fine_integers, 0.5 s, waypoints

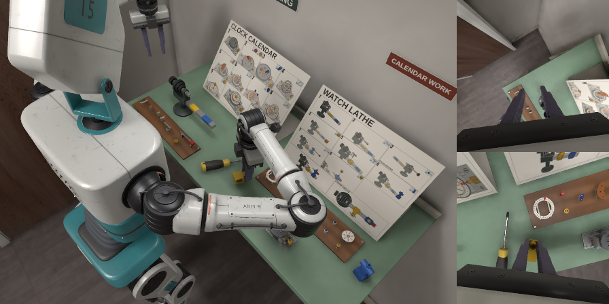R 397 -186 47, 0 0 -100, -51 -86 0, 19. L 488 376 198, 0 0 -100, 89 -45 0, 42. Base. Camera -119 -585 1003, 44 42 -79, 70 -72 1
39703,-18573,4677,-30297,8242,-56,1937,48818,37592,19814,26762,16454,66,4179,0,0,0

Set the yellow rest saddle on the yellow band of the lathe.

40359,-13461,8168,-23457,20910,-12,47,48810,37513,19701,26712,16419,5,4179,-60,4,-3
